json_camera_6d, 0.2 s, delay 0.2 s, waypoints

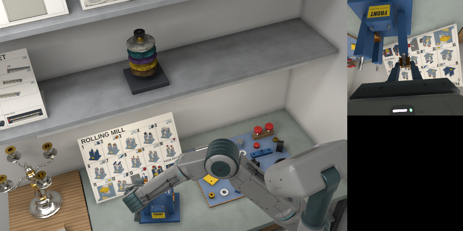R -121 274 1539, 3 -5 100, -100 5 4, 29. Base. Camera 1417, -6 -73 -68
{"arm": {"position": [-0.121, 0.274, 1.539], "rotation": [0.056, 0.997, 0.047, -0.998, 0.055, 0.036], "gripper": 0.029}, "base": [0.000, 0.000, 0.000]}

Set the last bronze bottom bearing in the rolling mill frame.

{"arm": {"position": [-0.120, 0.280, 1.545], "rotation": [0.057, 0.997, 0.051, -0.997, 0.054, 0.049], "gripper": 0.000}, "base": [0.000, 0.000, -0.001]}
